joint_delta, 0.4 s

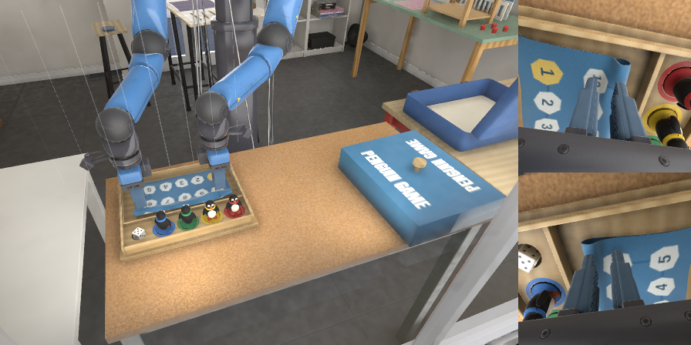R joints 5 22 66 0 -87 -111, 563 -252 51, 0 1 -100, -96 -29 0, 18. L joints -32 25 61 0 -86 -42, 505 -52 53, 0 0 -100, 96 28 0, 18. Torso joints 765. Base. Camera 1199 23 655, -77 4 -64, 5 100 0

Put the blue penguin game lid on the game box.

R489541458500507511500 L520529475494501481500
